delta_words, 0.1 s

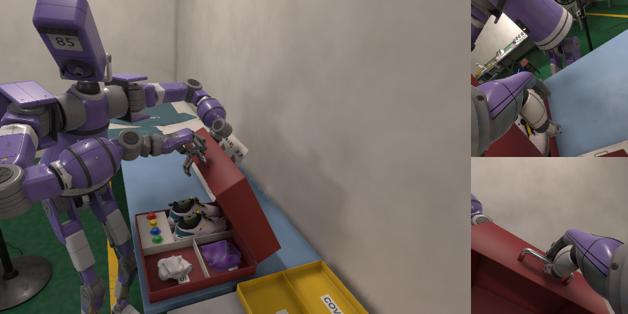R -76 408 848, 64 68 36, 63 -73 27, 2, tips 16 39 124, 23 56 125, 6 56 124, -10 42 59. L -110 637 1138, 0 100 -1, 88 0 48, 67, tips 15 -6 124, 21 -88 125, 4 -87 125, -12 -88 121. Base. Camera 806, 4 44 90, 99 -10 0

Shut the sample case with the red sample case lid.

R left 42 down 28 near 17 tipaway 1 ccw 1 tipleft 1 close 1t499500500i500500500m500500500r500499503 L right 0 tipaway 0 close 1t500500500i500500500m500500500 B500500500
